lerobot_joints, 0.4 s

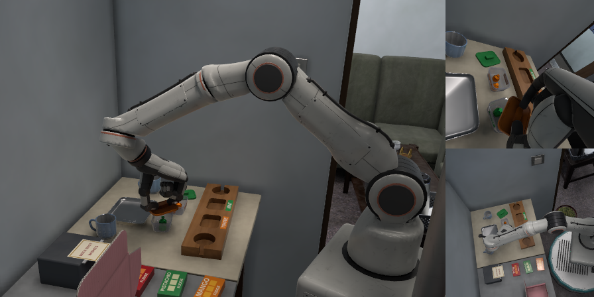R joints -18 46 76 -59 100 104, 653 71 77, -2 2 -100, -31 -95 -1, 15, tips 24 41 154, 25 91 156, 9 64 89, -14 60 80, -31 59 72. Torso joints 474. Base. Camera -96 914 708, 51 -78 -37, -83 -56 4
{"j1.pos": -17.9, "j2.pos": 45.7, "j3.pos": 76.2, "j4.pos": -59.1, "j5.pos": 100.5, "j6.pos": 104.1, "grip.pos": 11, "thumb_x.pos": 24.4, "thumb_y.pos": 40.9, "thumb_z.pos": 154.3, "index_x.pos": 24.7, "index_y.pos": 90.8, "index_z.pos": 155.6, "middle_x.pos": 9.3, "middle_y.pos": 63.7, "middle_z.pos": 89.3, "ring_x.pos": -14.0, "ring_y.pos": 60.0, "ring_z.pos": 79.7, "little_x.pos": -31.1, "little_y.pos": 59.3, "little_z.pos": 72.3, "t1.pos": 474.1, "forward.pos": 0.0, "left.pos": 0.0, "turn_left.pos": 0.0}

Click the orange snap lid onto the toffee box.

{"j1.pos": -11.7, "j2.pos": 36.4, "j3.pos": 92.5, "j4.pos": -63.3, "j5.pos": 70.3, "j6.pos": 95.0, "grip.pos": 0, "thumb_x.pos": 25.2, "thumb_y.pos": 47.9, "thumb_z.pos": 152.0, "index_x.pos": 25.7, "index_y.pos": 84.8, "index_z.pos": 153.5, "middle_x.pos": 9.3, "middle_y.pos": 63.2, "middle_z.pos": 89.6, "ring_x.pos": -14.4, "ring_y.pos": 59.7, "ring_z.pos": 79.8, "little_x.pos": -30.4, "little_y.pos": 59.0, "little_z.pos": 72.6, "t1.pos": 474.1, "forward.pos": -0.2, "left.pos": -0.1, "turn_left.pos": 0.0}
